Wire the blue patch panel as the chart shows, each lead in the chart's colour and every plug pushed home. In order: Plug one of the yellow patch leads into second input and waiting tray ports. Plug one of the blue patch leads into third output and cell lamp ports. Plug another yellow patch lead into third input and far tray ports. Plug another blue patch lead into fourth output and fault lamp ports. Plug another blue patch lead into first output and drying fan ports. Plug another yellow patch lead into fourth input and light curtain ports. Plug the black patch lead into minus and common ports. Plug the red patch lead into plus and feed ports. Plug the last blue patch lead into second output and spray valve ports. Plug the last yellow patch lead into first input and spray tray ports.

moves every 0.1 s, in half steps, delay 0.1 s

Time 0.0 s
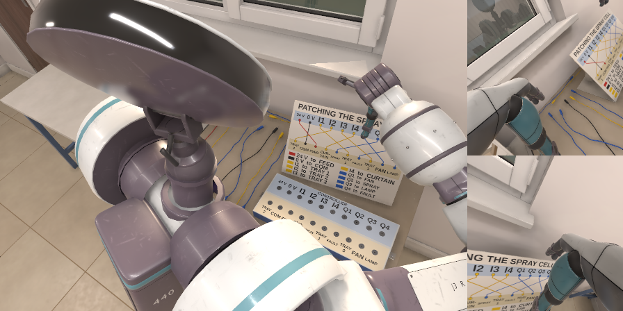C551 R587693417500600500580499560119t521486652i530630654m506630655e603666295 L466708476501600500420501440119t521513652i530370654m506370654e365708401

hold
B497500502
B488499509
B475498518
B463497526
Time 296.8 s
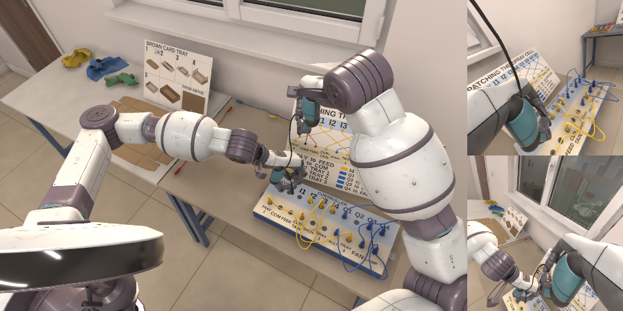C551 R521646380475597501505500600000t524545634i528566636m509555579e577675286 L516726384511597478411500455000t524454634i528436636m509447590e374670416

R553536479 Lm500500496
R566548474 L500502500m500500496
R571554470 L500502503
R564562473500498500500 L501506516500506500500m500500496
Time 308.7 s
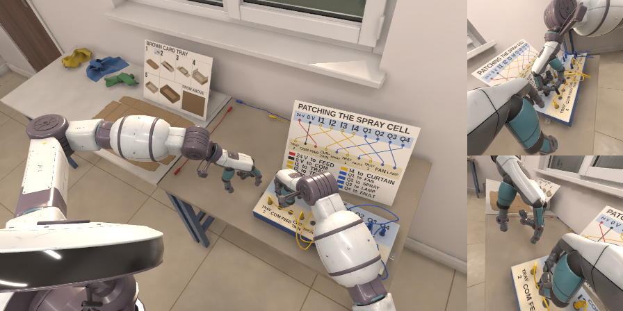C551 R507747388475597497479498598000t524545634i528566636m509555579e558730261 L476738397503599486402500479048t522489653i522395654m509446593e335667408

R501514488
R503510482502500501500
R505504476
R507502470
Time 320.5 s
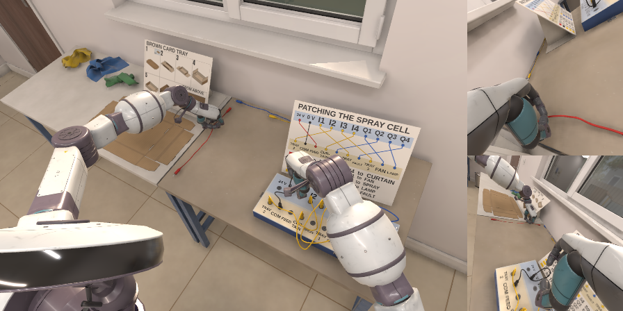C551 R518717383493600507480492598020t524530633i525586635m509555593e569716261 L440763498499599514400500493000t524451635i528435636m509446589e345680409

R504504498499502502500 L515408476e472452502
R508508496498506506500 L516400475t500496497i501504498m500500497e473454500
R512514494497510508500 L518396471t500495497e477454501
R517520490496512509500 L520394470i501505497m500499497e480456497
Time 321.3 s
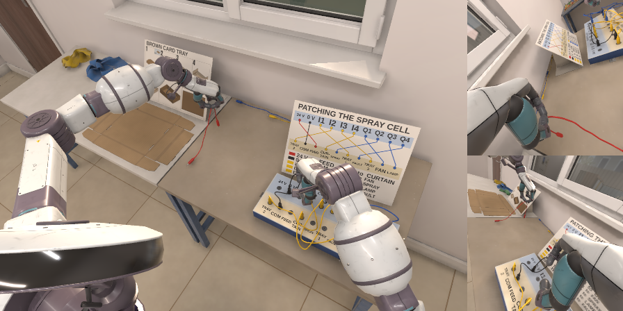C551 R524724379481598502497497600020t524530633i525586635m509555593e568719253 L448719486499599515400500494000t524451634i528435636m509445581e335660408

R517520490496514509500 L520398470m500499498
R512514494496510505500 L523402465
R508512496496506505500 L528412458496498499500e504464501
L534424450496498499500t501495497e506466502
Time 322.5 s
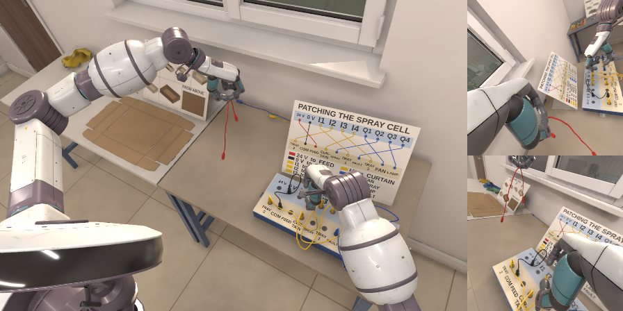C551 R527728377476597501506500600020t524530633i525586635m509555593e568720249 L472682446501600501401501487000t524451635i528435636m509444580e339645410

L559476412488494496500m500500499
L558480411487494498500e533482509
L558480411487494498500e536478509
L559478409490494497500e540482509
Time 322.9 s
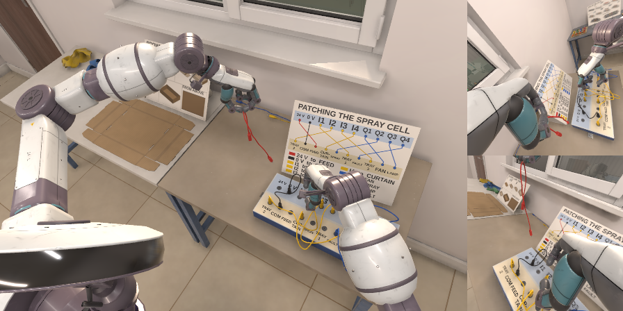C551 R527728377476597501506500600020t524530633i525586635m509555593e568721249 L486677424502600492402501482000t524450635i528435636m509444579e347642412

L559480409490494497500e540484509
L558480411488496496500e546482509
L556480412487496498500
L552482419488496499500
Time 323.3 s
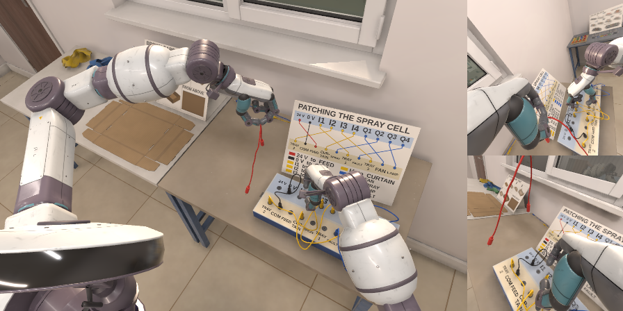C551 R527727377476597501506500600020t524530633i525586635m509555593e568720249 L499673404504599484402501478000t524451635i528435636m509444578e357638414

L546486427491496499500
L539486439492496497500e536488504
L531488451492496497500e529486501
L520490465
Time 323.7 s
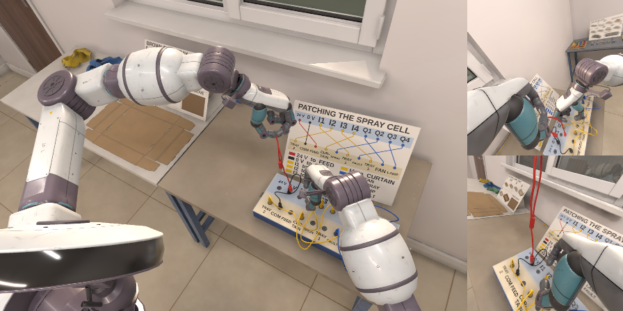C551 R527728377476597501506500600020t524530633i525586635m509555593e568720249 L507670390506597478403500475000t524450635i528435636m509444578e366635415

L514496478t501495497i501504498m500500501
L507498490498500499500t500496497m500501503
Lm500501504
Lm500501504
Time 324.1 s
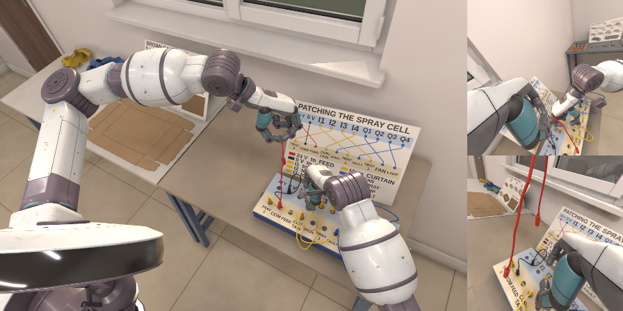C551 R527728377476597501506500600020t524530633i525586635m509555593e568720249 L509670387506597477403500474000t524451634i528435636m509445581e368634415

Lt500496498i500503498m500500503
Lm500500502
hold
Lm500500501
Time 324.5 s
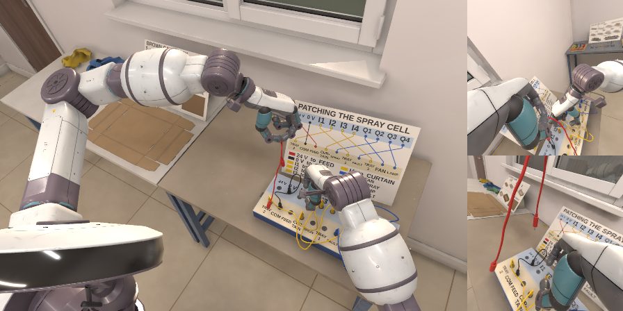C551 R527728377476597501506500600020t524530633i525586635m509555593e568721249 L509669387506597477403500474000t524451634i528435636m509445584e368634415

hold
hold
hold
hold
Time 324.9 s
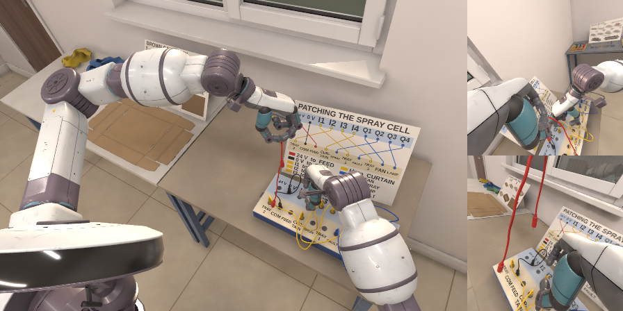C551 R527728377476597501506500600020t524530633i525586635m509555593e568721249 L509670387506597477403500474000t524451634i528435636m509445585e368634415

hold
hold
hold
hold
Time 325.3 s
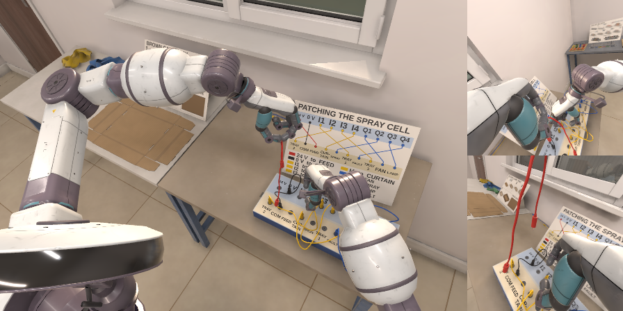C551 R527728377476597501506500600020t524530633i525586635m509555593e568721249 L509670387506597477403500474000t524451634i528435636m509445585e368634415

hold
hold
hold
hold
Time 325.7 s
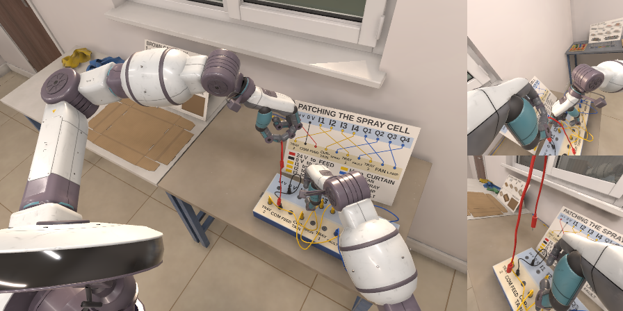C551 R527728377476597501506500600020t524530633i525586635m509555593e568721249 L509670387506597477403500474000t524451634i528435636m509445585e368634415

hold
hold
hold
hold
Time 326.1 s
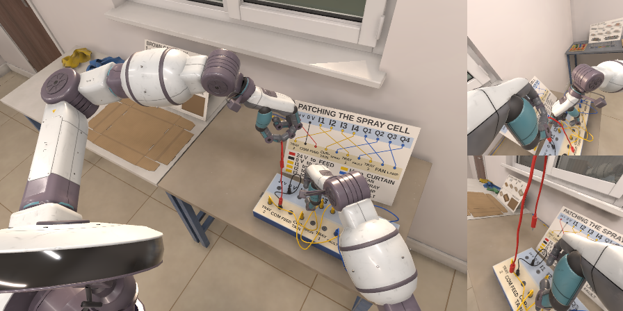C551 R527728377476597501506500600020t524530633i525586635m509555593e568721249 L509670387506597477403500474000t524451634i528435636m509445585e368634415

hold
hold
hold
hold
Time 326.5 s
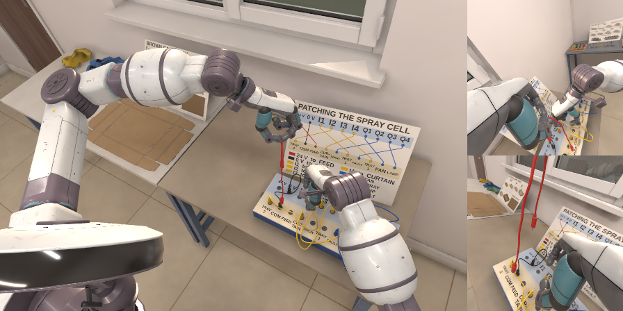C551 R527728377476597501506500600020t524530633i525586635m509555593e568721249 L509670387506597477403500474000t524451634i528435636m509445585e368634415

hold
hold
hold
hold
